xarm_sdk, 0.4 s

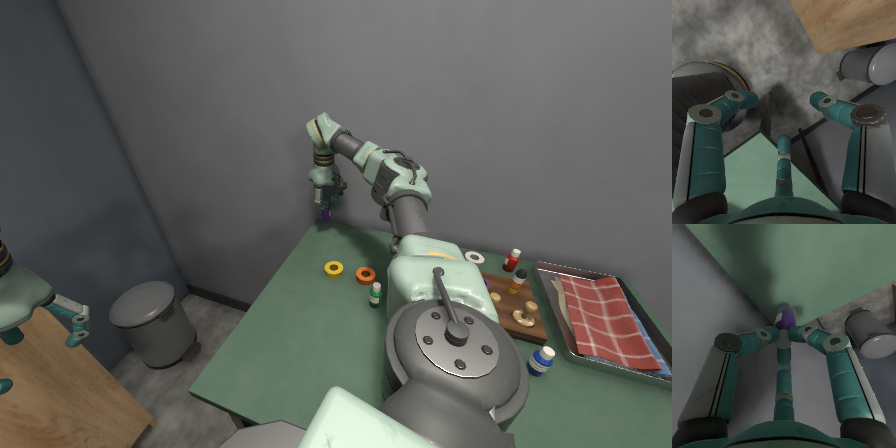R 463 -701 108, 7 -12 -99, 81 58 -1, 14, tips 0 -15 146, 13 7 146, -13 8 146. L 533 -41 183, 16 13 -98, 98 6 16, 67, tips 0 41 146, 36 -21 147, -36 -21 146. Base. Head -60 34. Camera 70 -80 534, 41 -71 -57, -87 -50 0
right.set_servo_cartesian([462.9, -700.9, 108.5, -179.2, 8.0, 125.7])
right.set_gripper_position(84)
right.move_thumb(0.0, -15.3, 145.9)
right.move_index(12.7, 6.9, 145.6)
right.move_middle(-13.1, 7.7, 146.1)
left.set_servo_cartesian([533.0, -41.3, 182.9, 170.5, -7.0, 94.7])
left.set_gripper_position(399)
left.move_thumb(0.0, 41.2, 146.3)
left.move_index(35.7, -20.7, 146.9)
left.move_middle(-36.0, -20.6, 146.3)
base.move(0.0, 0.0, 0.0)
head.move(-60.3, 34.4)

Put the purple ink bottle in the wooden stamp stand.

right.set_servo_cartesian([385.5, -677.5, 126.2, -179.1, 8.2, 113.1])
right.set_gripper_position(3)
right.move_thumb(0.0, -7.3, 141.9)
right.move_index(2.7, 1.9, 140.6)
right.move_middle(-3.1, 0.7, 140.1)
left.set_servo_cartesian([532.6, -41.4, 183.0, 170.5, -7.0, 94.7])
left.set_gripper_position(401)
left.move_thumb(0.0, 41.9, 146.3)
left.move_index(35.8, -20.9, 146.8)
left.move_middle(-36.1, -20.8, 146.3)
base.move(0.1, 0.1, 0.0)
